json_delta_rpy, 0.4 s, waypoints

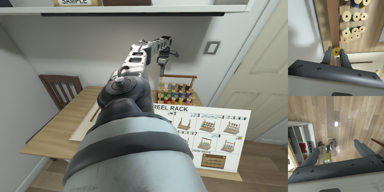R 386 -315 265, 0 0 -100, 0 -100 0, 110. L 307 729 239, 0 -1 -100, -55 -84 0, 25. Base. Head 80 39. Camera 55 84 562, 13 77 -63, 98 -17 0

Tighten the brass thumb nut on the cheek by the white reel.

{"right": {"position": {"x": 0.0, "y": 0.0, "z": -0.3}}, "left": {"position": {"x": 0.4, "y": 0.9, "z": 0.0}, "rotation": {"roll": 0.8, "pitch": -0.1, "yaw": -48.5}, "grip": 0.00}, "base": {"forward": 0.0, "left": -0.1, "turn_left": 0.0}, "head": {"pan": -0.1, "tilt": 0.0}}
